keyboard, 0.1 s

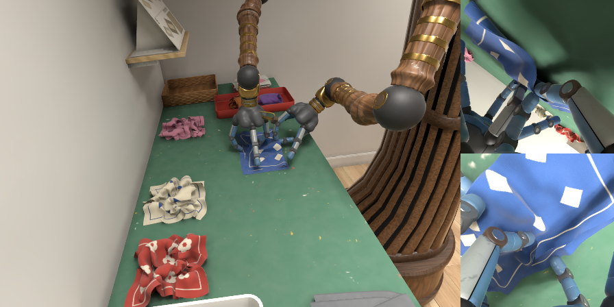R 21 625 1050, -3 100 0, -100 -3 -9, 44, tips 0 -19 178, 146 0 157, 0 44 179, -146 0 157. L 125 606 1052, -76 64 -6, 64 77 5, 0, tips 0 8 177, 146 0 157, 0 -9 172, -146 0 157. Base. Camera 644, -5 52 85, 99 10 0

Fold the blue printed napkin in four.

R> j1
